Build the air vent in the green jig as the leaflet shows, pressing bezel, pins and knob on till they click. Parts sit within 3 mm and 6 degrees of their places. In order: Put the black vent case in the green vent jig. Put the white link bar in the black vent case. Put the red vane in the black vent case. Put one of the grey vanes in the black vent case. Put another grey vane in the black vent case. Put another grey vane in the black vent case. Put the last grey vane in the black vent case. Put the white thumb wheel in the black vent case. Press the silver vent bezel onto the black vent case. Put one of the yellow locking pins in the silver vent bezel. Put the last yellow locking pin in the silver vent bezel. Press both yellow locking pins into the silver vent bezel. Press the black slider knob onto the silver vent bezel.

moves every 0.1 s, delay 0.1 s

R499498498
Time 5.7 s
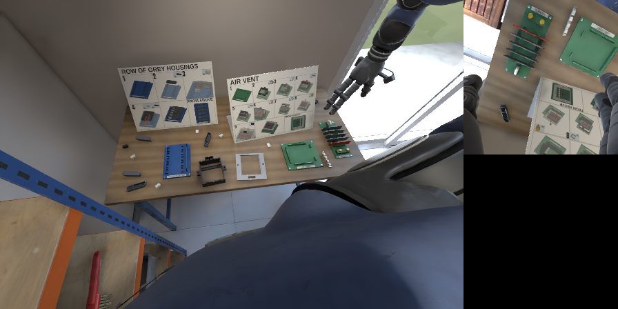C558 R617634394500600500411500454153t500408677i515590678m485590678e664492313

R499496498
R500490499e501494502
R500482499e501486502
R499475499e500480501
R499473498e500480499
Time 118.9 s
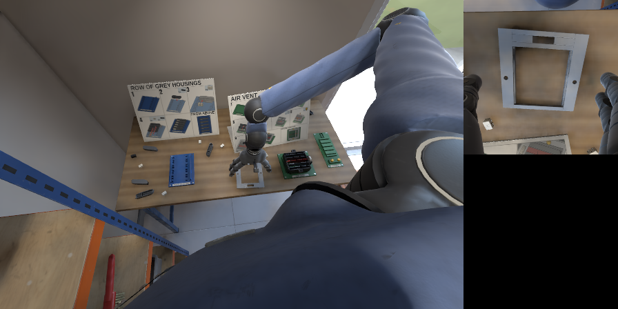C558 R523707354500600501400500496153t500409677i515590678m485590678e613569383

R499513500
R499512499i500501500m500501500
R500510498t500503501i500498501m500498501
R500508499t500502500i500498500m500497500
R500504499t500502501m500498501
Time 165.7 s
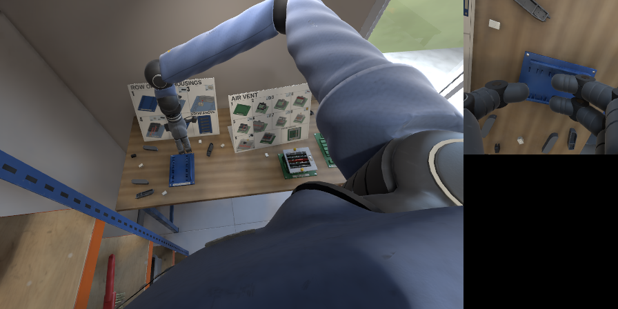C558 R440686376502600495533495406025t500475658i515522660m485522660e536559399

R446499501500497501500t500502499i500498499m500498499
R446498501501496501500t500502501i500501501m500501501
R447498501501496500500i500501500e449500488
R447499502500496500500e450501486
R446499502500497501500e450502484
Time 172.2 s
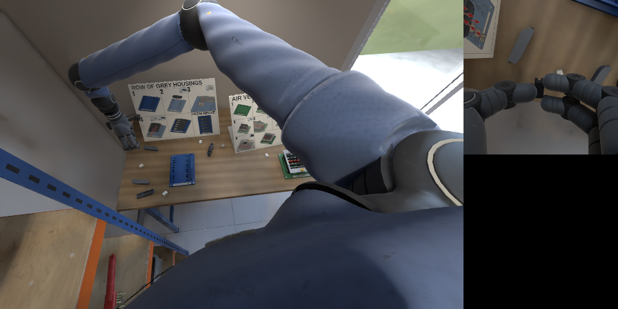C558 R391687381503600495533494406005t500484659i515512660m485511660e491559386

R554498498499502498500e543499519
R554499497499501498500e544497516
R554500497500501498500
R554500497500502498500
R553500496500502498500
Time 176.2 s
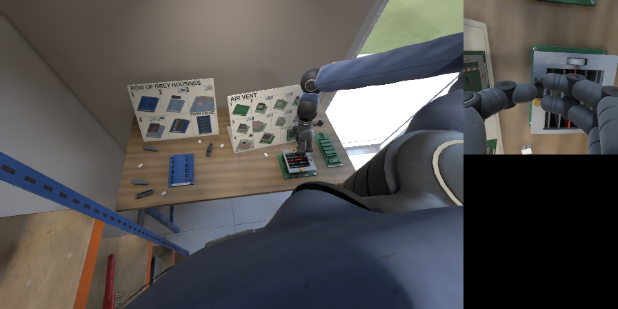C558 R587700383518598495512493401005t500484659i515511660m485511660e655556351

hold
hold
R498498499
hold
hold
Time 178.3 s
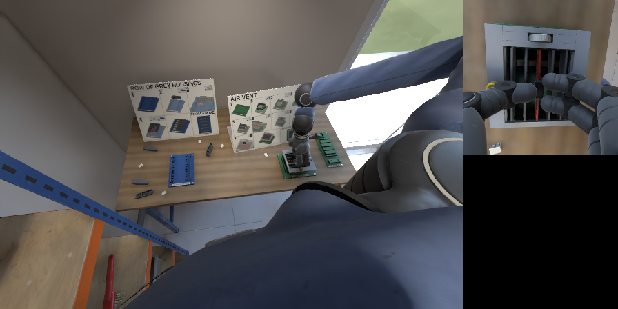C558 R582705368519598492511490401005t500484659i515511660m485511660e652559355

hold
R499499498499500505500
R501499498499500509500
R503499498499500511500
R502500499499500511500
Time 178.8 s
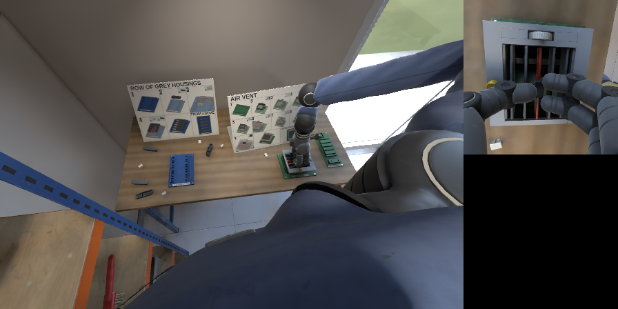C558 R582705368510599491512490401005t500484659i515511660m485511660e659559347

R501500500499500508500
R500500499
hold
hold
hold
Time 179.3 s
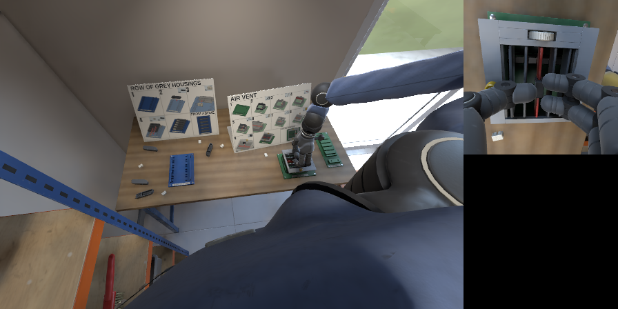C558 R582706368501599490513490401005t500484659i515511660m485511660e662558342

R500499498502500500500t500505497m500496498
R500500498503500500500t500509495i500494497m500493497
R500501498503500500500t500512492i500492495m500491495
R500503498503500500500i500491495
R500505498t500513492m500490495
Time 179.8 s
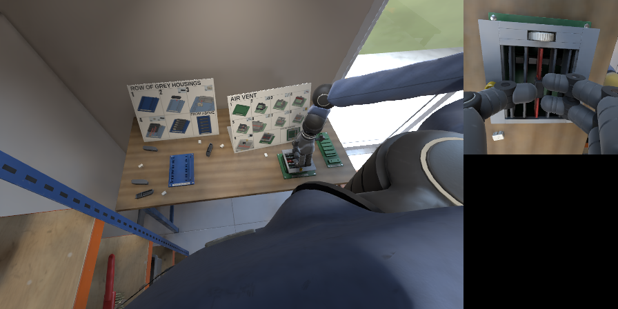C558 R582706368501600493513493401005t500484658i515511660m485511660e663558341

R500506498502500500500t500513493
R500508498502500500500
R500509498502500500500
hold
R500508498500500500500
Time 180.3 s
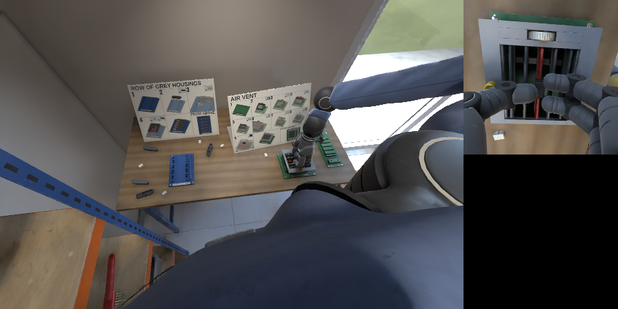C558 R582707369501600497513497401006t500485657i515513660m485512660e664558340

R500506498
R500504498500500500500
R500502498
R500500498
R500498498
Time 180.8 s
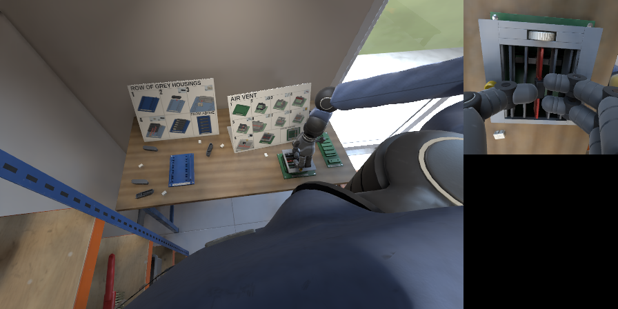C558 R582706368500600497513497401005t500485658i515512660m485512660e665558339

R500496498501500500500
R499494498
R499493498
hold
hold
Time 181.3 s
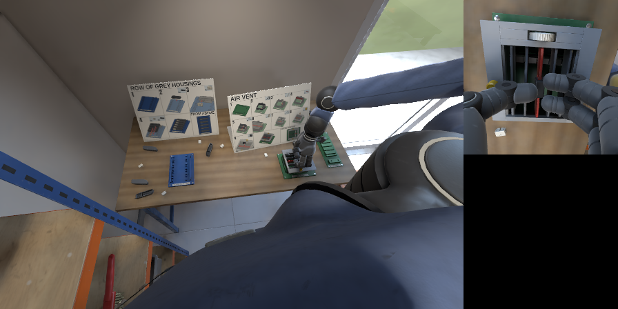C558 R582705368500600498513498401005t500485659i515512661m485512661e665558337

hold
hold
R500499499499500499500t500510494i500491495m500491495
R500501500497500499500t500508495i500493496m500492496
R499502501496500499500t500507496i500494497m500493497
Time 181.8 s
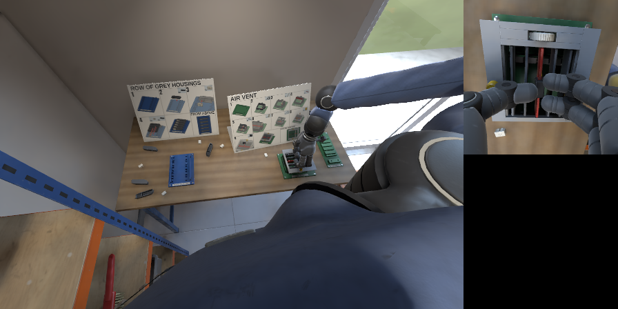C558 R582705368501600495513495401005t500485659i515512661m485512661e664558339

R498501500496500499500t500505497i500496498m500495498
R499500500t500502499i500499499m500498499
Rt500499500i500501500m500501500
Rt500498500i500502500m500502500
Rt500497500i500503500m500503500
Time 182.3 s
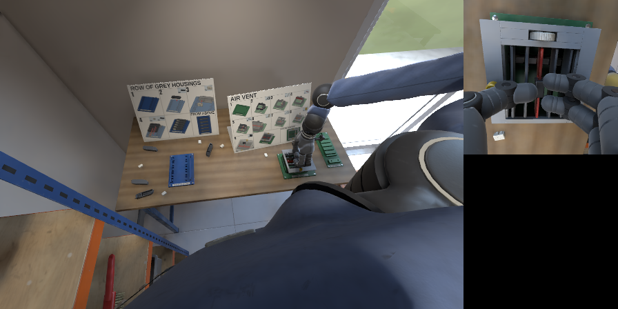C558 R582706369501600493513492401007t500484659i515513661m485513661e663558341

hold
Rt500500499m500502500
Rt500501500
Rt500501500
hold
Rm500500499
hold
hold
Ri500500499
hold
R500499498
hold
R500499498
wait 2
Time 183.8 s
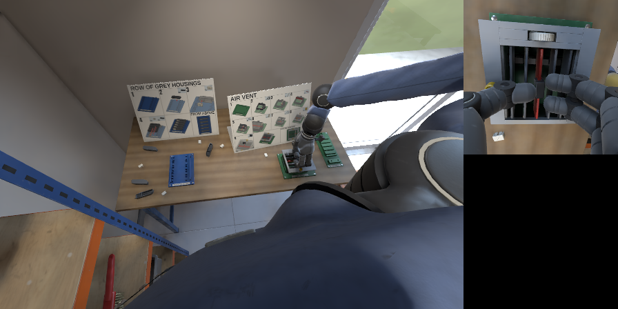C558 R582706368501600493513492401009t500483659i515515660m485515660e663558341

R499498501503500501500
R498498502505501501500
hold
hold
hold
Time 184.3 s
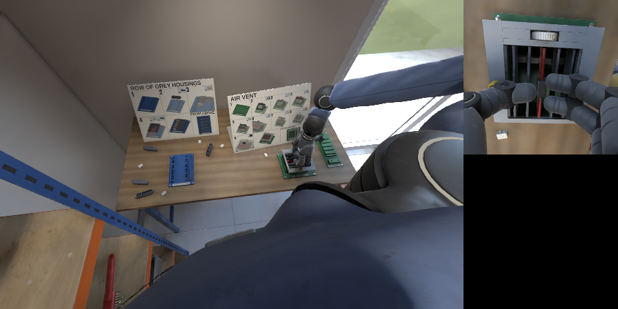C558 R581706369501600497512497401009t500483659i515515660m485515660e664558340

R499499500
hold
hold
R500499499
hold
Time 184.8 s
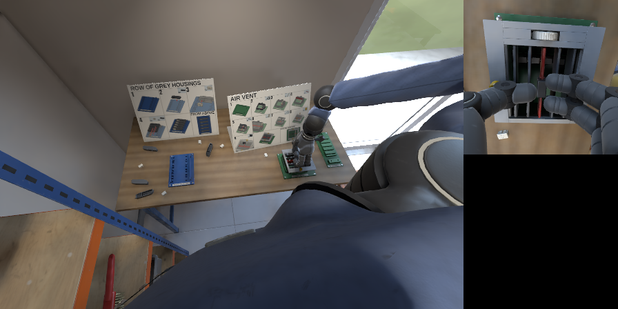C558 R581706370500600497512497401009t500484659i515515660m485515660e664558340

hold
hold
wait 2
R499499500
hold
hold
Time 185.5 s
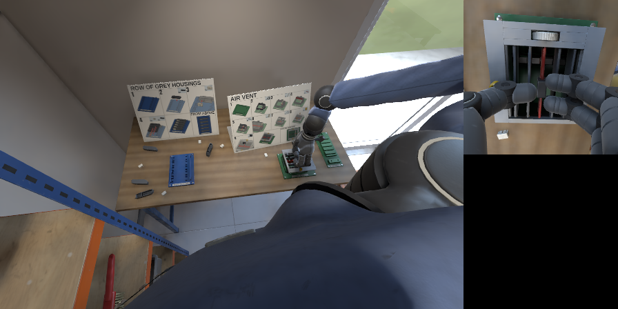C558 R581706370500600497512497401008t500484658i515515660m485515660e664558340

hold
hold
Rt500498500
hold
Rt500498501
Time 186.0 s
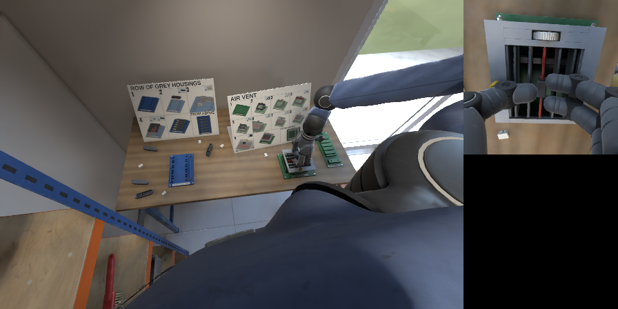C558 R581706370500600497512497401008t500484658i515515660m485515660e664558340

hold
hold
R500499497499499500500t500497501
R500499495498499500500
Rt500498501
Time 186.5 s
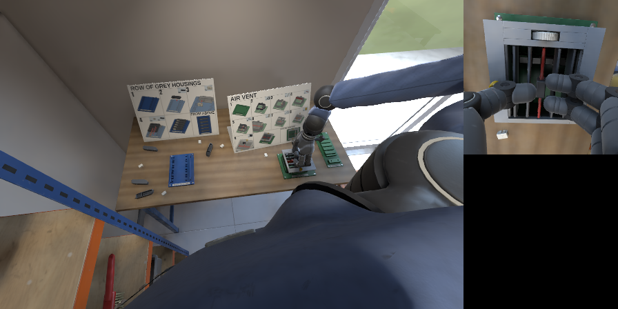C558 R582706369500600496513496401010t500482659i515515660m485515660e664558340

hold
Rt500500501
hold
Rt500501500
hold
R500499498
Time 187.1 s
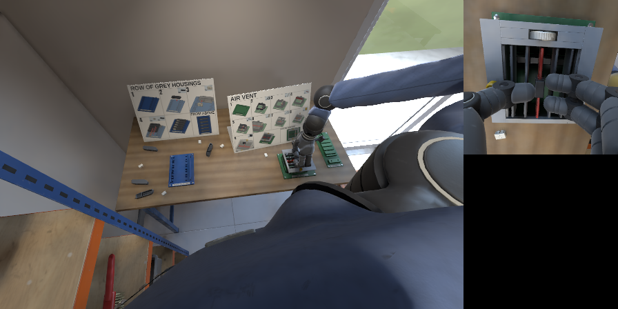C558 R582706369500600495513495401010t500482659i515515660m485515660e664558340

hold
Rt500501499
hold
hold
R499498499
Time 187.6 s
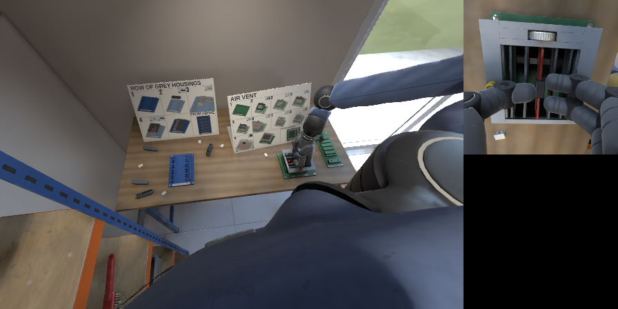C558 R582706368500600495513495401009t500483659i515515660m485515660e664558340

R499498500
R499496500
R500494499t500496500i500505500m500505500
R500491498
R500487498m500504500
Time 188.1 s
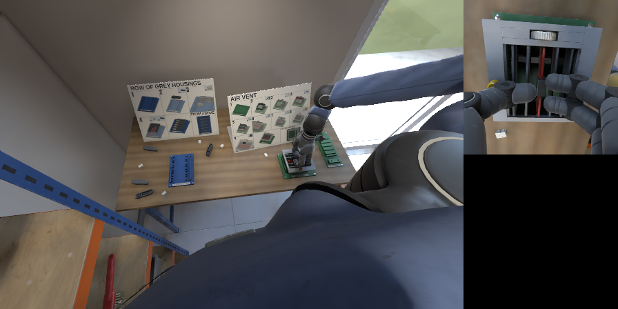C558 R582705369500600495513495401013t500482658i515517660m485517660e665558339

R499478498501500500500t500490500i500510500m500510500
R499470498502500500500t500483502i500517503m500517503
R500466498503500500500t500482509i500524516m500524516
R500466498503500500500t500480516i500516514m500516514
R500474498502500500500t500487514i500508510
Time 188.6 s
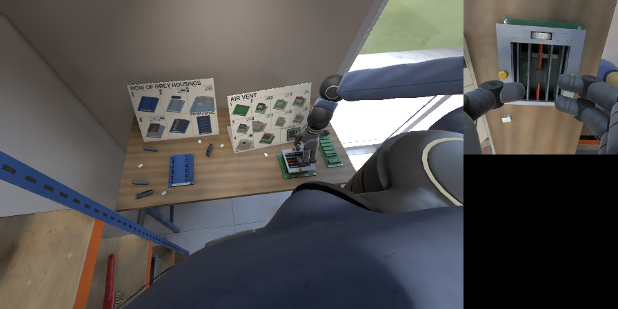C558 R582689369500600499513499401059t500460667i515541672m485541673e670555330

R499483498501500500500i500504504m500504504
R499491499
Ri500503502
hold
hold
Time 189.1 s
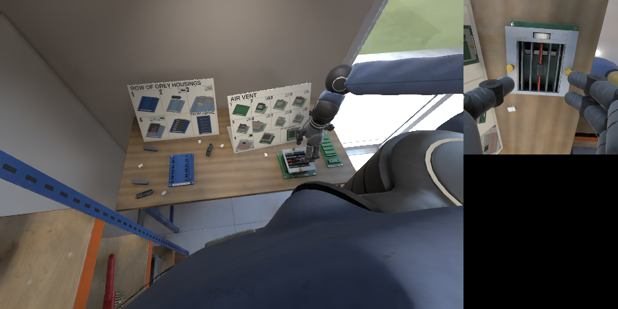C558 R582685369500600500513500401070t500453675i515546676m485545676e671555328

hold
hold
hold
hold
hold
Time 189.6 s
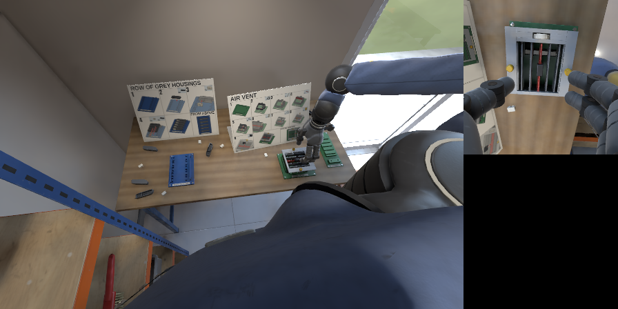C558 R582685369500600500513500401070t500453675i515546677m485545676e671555328

hold
hold
hold
hold
hold
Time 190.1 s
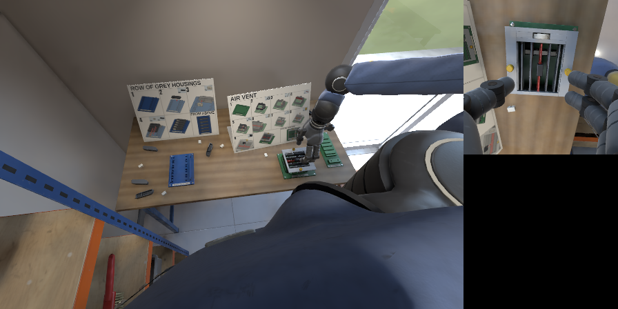C558 R582685368500600500513500401070t500453675i515546677m485545676e671555328

done
